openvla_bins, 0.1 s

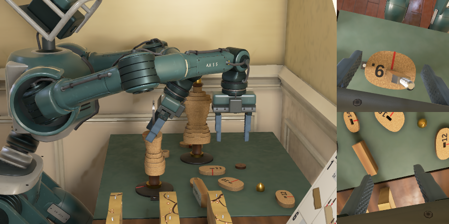R 172 66 1471, 0 96 27, 100 0 2, 63. L -49 55 1530, -51 83 23, -1 -27 96, 92. Base. Camera 644, 0 -96 -27

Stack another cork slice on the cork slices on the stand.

128 128 128 128 128 128 147 134 116 129 128 124 123 213 128 128 128
